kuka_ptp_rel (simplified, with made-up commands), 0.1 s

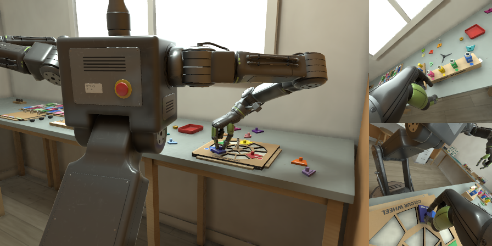R joints 87 68 -111 107 130 -66 -93, 317 -241 40, -10 9 -99, -40 91 13, 2, tips 15 33 124, 16 56 126, 7 44 67, -10 42 60, -21 40 54. L joints 42 104 -31 138 81 -63 46, 349 339 220, -1 0 -100, -100 1 0, 13, tips 15 -27 124, 15 -66 126, 6 -43 74, -10 -40 66, -21 -39 59. Torso joints 389. Base. Camera -689 -382 372, 94 26 -23, 27 -96 0

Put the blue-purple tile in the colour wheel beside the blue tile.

R: PTP_REL {A1 -0.26, A2 -0.14, A3 0.02, A4 -0.36, A5 0.03, A6 0.03, A7 -0.30}
R: GRIP(0.0)
L: GRIP(12.6)
